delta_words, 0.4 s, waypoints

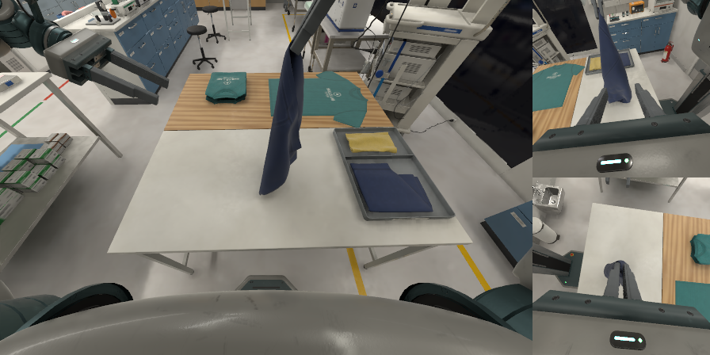R 69 153 473, -50 87 0, 1 0 100, 9. L -264 230 425, 86 51 -1, -1 0 -100, 64. Base. Head 0 54. Camera 1534, 0 82 58, 100 0 0

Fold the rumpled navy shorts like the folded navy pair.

R right 1 tipleft 1 close 2 L up 1 tipaway 0 B500501500
